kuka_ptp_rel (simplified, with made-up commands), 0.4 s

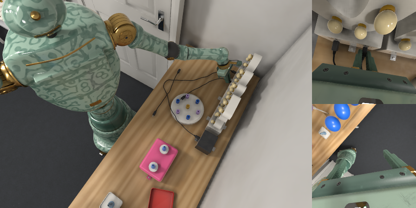R joints -30 142 -1 59 -61 99 131, 469 -544 469, 0 0 -100, 0 -100 0, 110. L joints 10 41 54 46 55 -71 -20, 291 773 48, 43 25 -87, 50 -87 0, 13. Torso joints 421. Base. Camera 646 97 1102, -37 17 -91, 47 88 -2

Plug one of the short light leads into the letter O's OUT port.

R: PTP_REL {A1 0.15, A2 -0.09, A3 -0.07, A4 0.12, A5 -0.04, A6 -0.05, A7 0.00}
L: PTP_REL {A1 -0.11, A2 0.06, A3 0.36, A4 -0.10, A5 0.62, A6 -0.35, A7 -0.38}
L: GRIP(31.8)
